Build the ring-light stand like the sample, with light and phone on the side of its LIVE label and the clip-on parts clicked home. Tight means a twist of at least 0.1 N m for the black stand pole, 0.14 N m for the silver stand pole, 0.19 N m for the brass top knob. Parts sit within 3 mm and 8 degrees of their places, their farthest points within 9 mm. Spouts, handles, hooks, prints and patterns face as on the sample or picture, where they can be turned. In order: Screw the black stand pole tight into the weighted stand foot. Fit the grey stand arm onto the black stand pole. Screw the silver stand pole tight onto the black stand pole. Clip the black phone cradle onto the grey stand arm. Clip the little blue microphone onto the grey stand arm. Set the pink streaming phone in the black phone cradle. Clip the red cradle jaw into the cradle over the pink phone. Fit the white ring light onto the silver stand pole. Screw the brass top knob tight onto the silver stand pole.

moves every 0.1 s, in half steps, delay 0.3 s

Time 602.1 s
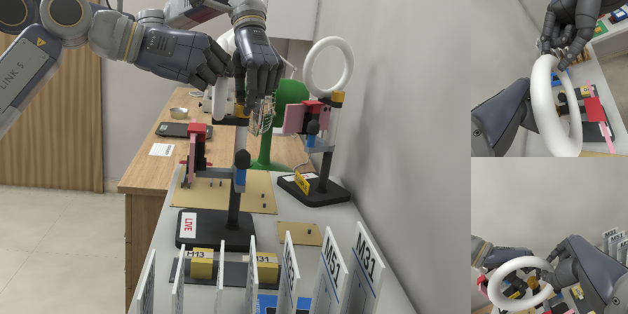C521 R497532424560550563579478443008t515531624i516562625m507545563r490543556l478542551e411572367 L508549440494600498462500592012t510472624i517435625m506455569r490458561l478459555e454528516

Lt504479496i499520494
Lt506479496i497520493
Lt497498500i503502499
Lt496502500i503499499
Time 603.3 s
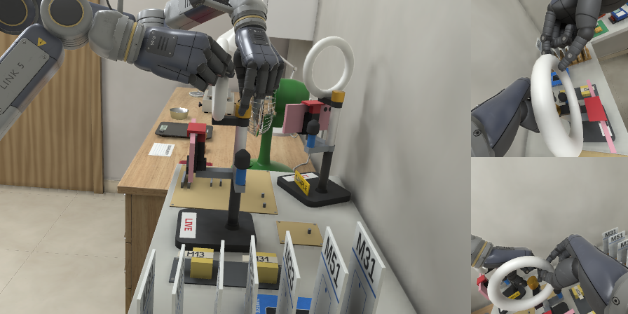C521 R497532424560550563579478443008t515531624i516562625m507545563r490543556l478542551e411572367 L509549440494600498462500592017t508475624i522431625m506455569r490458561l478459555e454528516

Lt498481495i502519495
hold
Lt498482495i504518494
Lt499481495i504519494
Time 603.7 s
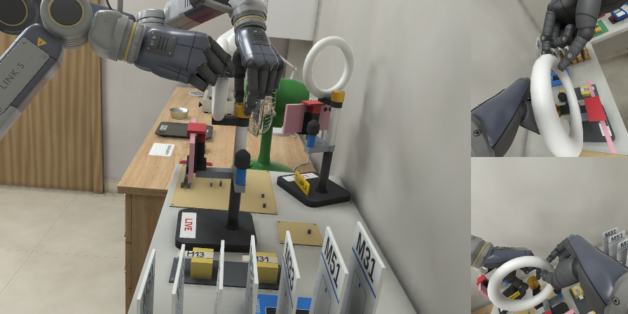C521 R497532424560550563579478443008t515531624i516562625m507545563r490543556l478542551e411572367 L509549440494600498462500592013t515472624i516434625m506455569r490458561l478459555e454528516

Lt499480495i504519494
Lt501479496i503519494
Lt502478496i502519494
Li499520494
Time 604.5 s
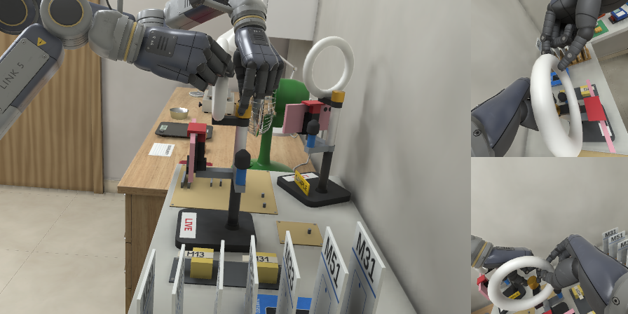C521 R497532424560550563579478443008t515531624i516562625m507545563r490543556l478542551e411572367 L508549440494600498462500592006t503467624i526438626m506455569r490458561l478459555e454528516

Lt498502500i502498500
Lt505506500i496494500
Lt512508500i489492500
Lt515508500i485493500
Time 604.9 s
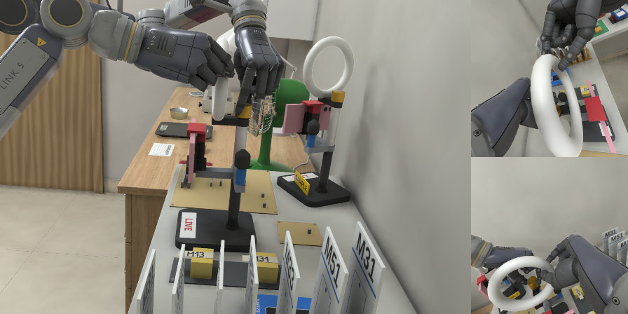C521 R497533424560550563579478443008t515531624i516562625m507545563r490543556l478542551e411572367 L509549440494600498462500592006t497468624i532439625m506455569r490458561l478459555e454528516

Lt512503500i489498500
Lt507494499i495507499
Lt503484497i500516497
Lt502480495i502519495
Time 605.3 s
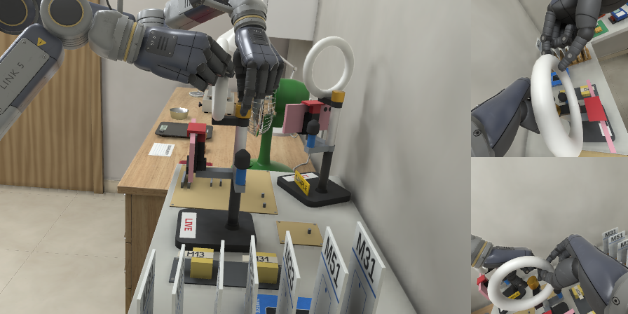C521 R497532424560550563579478443008t515531624i516562625m507545563r490543556l478542551e411572367 L509549440494600498462500592018t511476624i519430625m506455569r490458561l478459555e454528516

Lt498482495i503519494
hold
Lt498481495
Lt499480495i503519494
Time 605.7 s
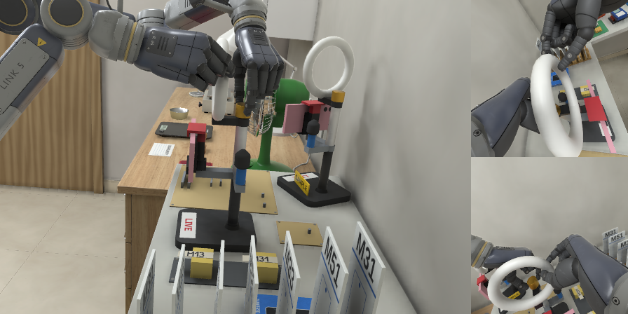C521 R497532424560550563579478443008t515531624i516562625m507545563r490543556l478542551e411572367 L509549440494600498462500592012t514472624i516434625m506455569r490458561l478459555e454528516

Lt499479495
Lt500479496i502520494
Lt502479496i500520494
Lt504479496
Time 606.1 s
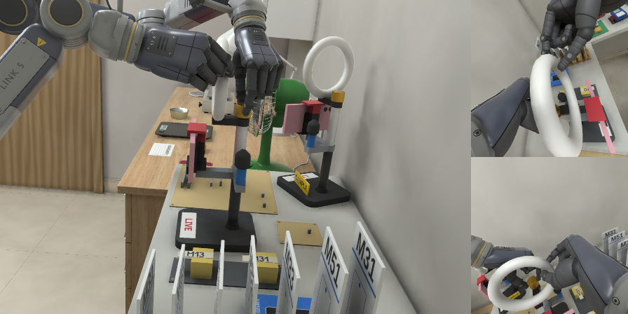C521 R497532424560550563579478443008t515531624i516562625m507545563r490543556l478542551e411572367 L508549440494600498462500592011t508471624i520435625m506455569r490458561l478459555e454528516

Lt506479496i498520493
Lt497498500i505503499
Lt495501500i505500499
Lt497503500i503498500
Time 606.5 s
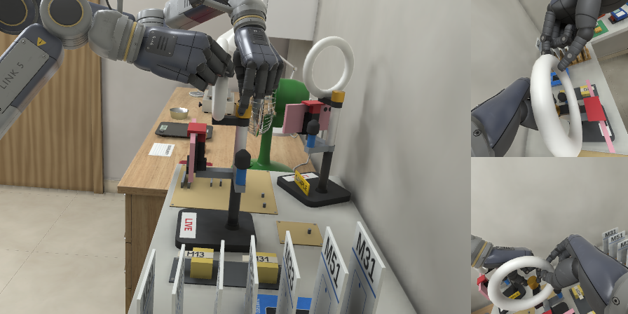C521 R497532424560550563579478443008t515531624i516562625m507545563r490543556l478542551e411572367 L508549440494600498462500592006t502467624i526438626m506455569r490458561l478459555e454528516

Lt502505500i498495500
Lt509508500i492493500
Lt514508500i486493500
Lt514506500i487495500
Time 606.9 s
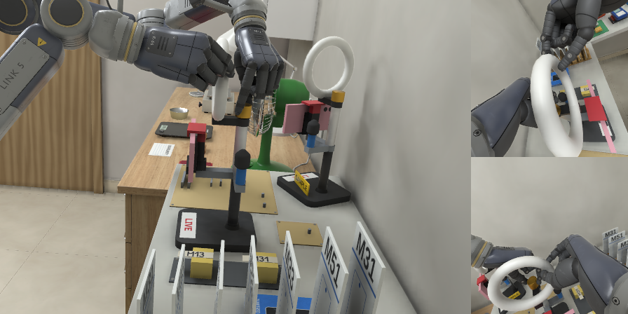C521 R497532424560550563579478443008t515531624i516562625m507545563r490543556l478542551e411572367 L509549440494600498462500592006t497468624i532438625m506455569r490458561l478459555e454528516

Lt509498499i492503499
Lt504488498i498512498
Lt502481496i501519496
Lt498481496i502519495
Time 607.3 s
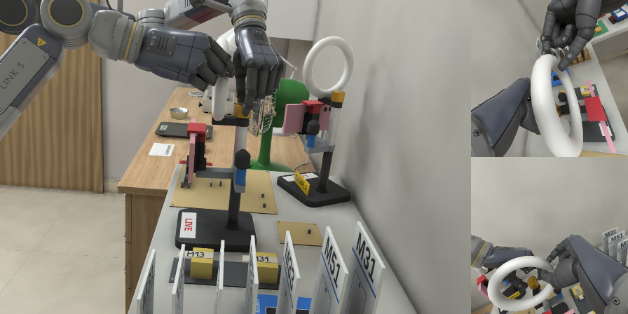C521 R497532424560550563579478443008t515531624i516562625m507545563r490543556l478542551e411572367 L509549440494600498462500592018t513476624i517430625m506455569r490458561l478459555e454528516

Lt498482495i503519494
Lt498481495i504519494
Lt498481495
Lt499480495i504520494
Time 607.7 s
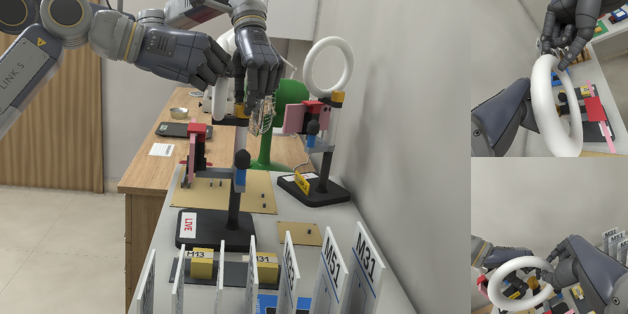C521 R497532424560550563579478443008t515531624i516562625m507545563r490543556l478542551e411572367 L508549440494600498462500592013t513472624i515434625m506455569r490458561l478459555e454528516

Lt500479495
Lt501478495i501521493
Lt503478496i499521493
hold
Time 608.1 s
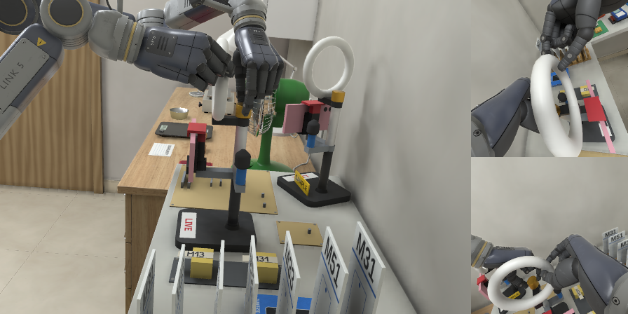C521 R497532424560550563579478443008t515531624i516562625m507545563r490543556l478542551e411572367 L508549440494600498462500592011t507471624i522435626m506455569r490458561l478459555e454528516

L498500499t498497500i503503499
Lt497501501i503500500
Lt497502501i504498500
Lt499503500i500497500
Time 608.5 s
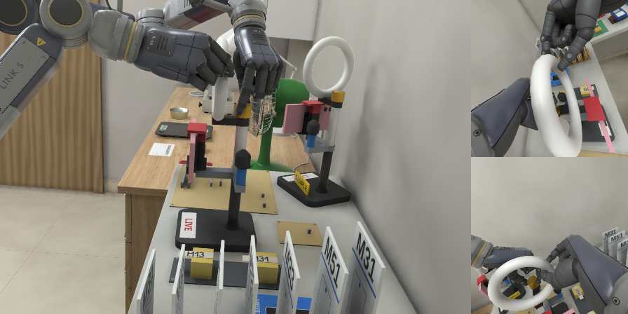C521 R497532424560550563579478443008t515531624i516562625m507545563r490543556l478542551e411572367 L508549440494600498462500592003t500466624i529440625m506455569r490458561l478459555e454528516

Lt506506500i494493500
Lt513508500i488492500
Rt503512497 Lt515507500i486494500
Lt511502499i490500499
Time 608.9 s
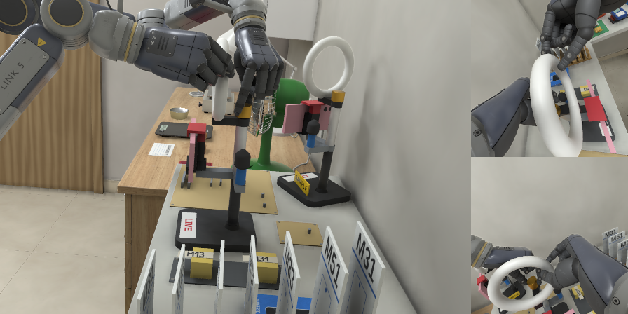C521 R497533424560550563579478443008t515531624i516562625m507545563r490543556l478542551e411572367 L509549440494600498462500592007t498469625i531437625m506455569r490458561l478459555e454528516

Lt506492498i496509498
Lt503483496i500517496
Lt502481495i502520495
Lt498482495
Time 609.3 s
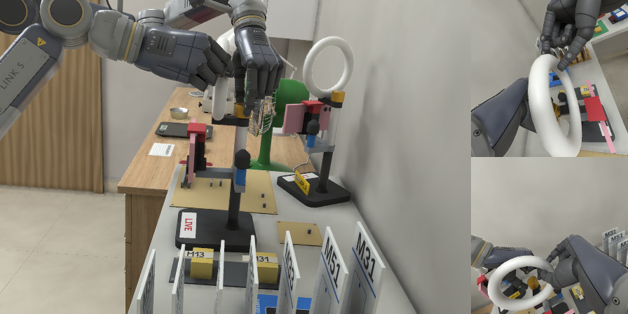C521 R497532424560550563579478443008t516531624i516562625m507545563r490543556l478542551e411572367 L508549440494600498462500592017t514475624i516431625m506455569r490458561l478459555e454528516

Lt498482495i504519494
Lt497481495i504519494
Lt499480495i504519494
Lt501479496i503520494
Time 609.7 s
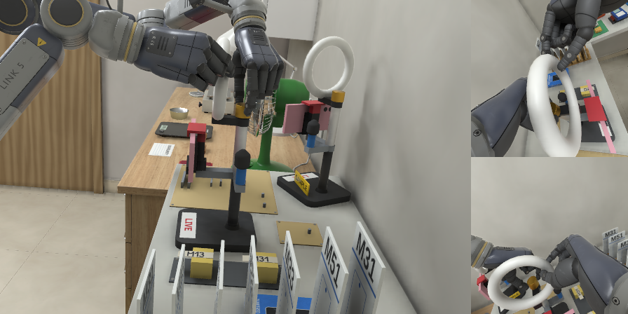C521 R497532424560550563579478443008t516531624i516562625m507545563r490543556l478542551e411572367 L508549440494600498462500592013t513473624i515434625m506455569r490458561l478459555e454529516

Lt502478496i502520494
Li500520494
Lt505479496
Li496519493
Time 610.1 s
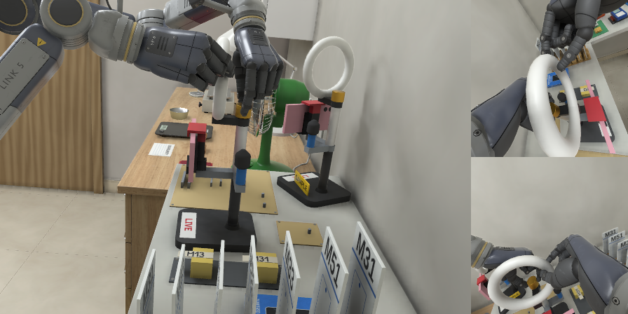C521 R497532424560550563579478443008t516531624i516562625m507545563r490543556l478542551e411572367 L508549440494600498462500592009t505470624i523436625m506455569r490458561l478459555e454529517

Lt498500500i504502499
Rt501512497 Lt496502501i505499500
Lt497504501i503498500
Lt503506500i497495500
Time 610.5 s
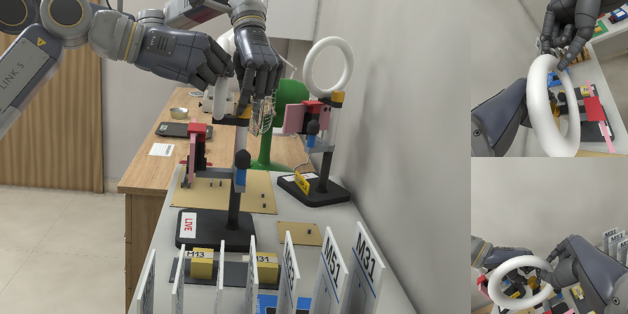C521 R497532424560550563579478443008t516531624i516562625m507545563r490543556l478542551e411572367 L508549440494600498462500592003t500465624i528439626m506455569r490458561l478459555e454528517

Lt511508500i491492500
Lt515508500i486493500
Lt513504499i488497499
Lt507496499i493505499
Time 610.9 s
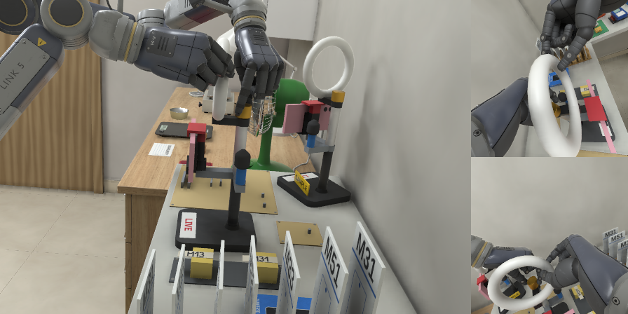C521 R497532424559550563579478443008t516531624i516562625m507545563r490543556l478542551e411572367 L509549440494600498462500592010t500470625i529436625m506455569r490458561l478459555e454528516

Lt504486497i499514497
Lt502481496i501519496
Lt498482495i502519495
Lt498482495i503519494
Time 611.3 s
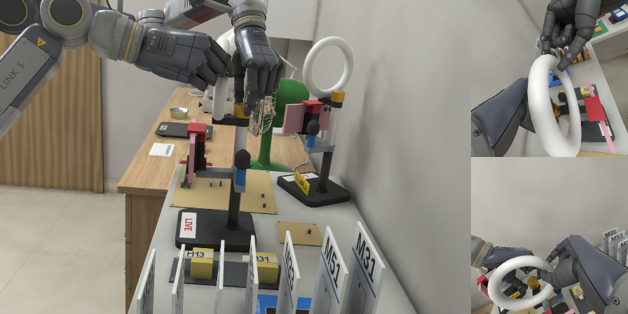C521 R497532424559550563579478443008t516531624i516562625m507545563r490543556l478542551e411572367 L508549440494600498462500592015t514474624i516433625m506455569r490458561l478459555e454528516

Lt498481495i504519494
Lt499480495i505519494
Lt500479495
Lt501479496i503520494
